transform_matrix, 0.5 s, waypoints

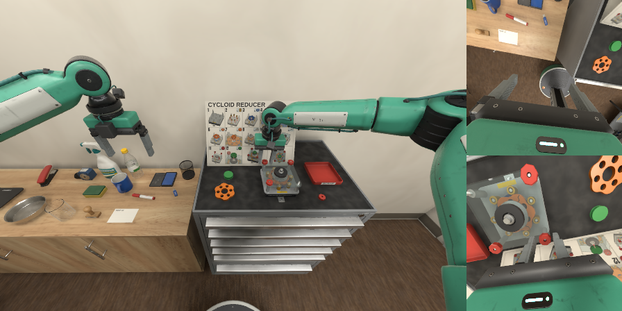R 625 -142 93, 0 1 -100, 4 100 1, 36. L 510 306 237, 0 0 -100, 0 -100 0, 110. Base. Camera 141 0 531, 76 -1 -65, -1 -100 0
right matrix: -0.999 0.041 0.002 0.625 0.041 0.999 0.014 -0.142 -0.001 0.015 -1.000 0.093; gripper: 0.036
left matrix: 1.000 0.000 -0.003 0.510 0.000 -1.000 -0.001 0.306 -0.003 0.001 -1.000 0.237; gripper: 0.110
base: 0.000 0.000 0.000

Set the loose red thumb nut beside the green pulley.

right matrix: -0.981 0.196 -0.001 0.625 0.196 0.980 0.014 -0.141 0.004 0.014 -1.000 0.092; gripper: 0.010
left matrix: 1.000 0.000 -0.001 0.510 0.000 -1.000 0.000 0.306 -0.001 0.000 -1.000 0.237
